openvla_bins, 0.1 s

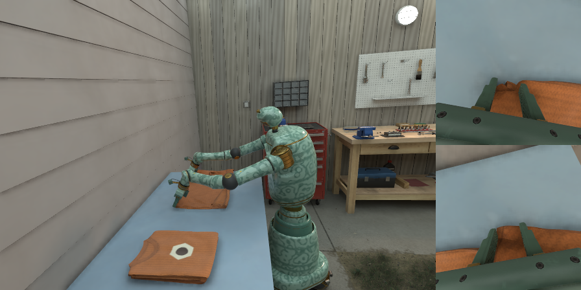R -253 262 1843, -52 80 29, 12 -27 96, 40. L -266 369 1442, -40 87 29, 13 -26 96, 40. Base. Camera 723, -7 -96 -25

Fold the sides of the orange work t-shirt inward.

128 129 128 128 128 128 72 128 128 128 128 128 128 75 128 128 128
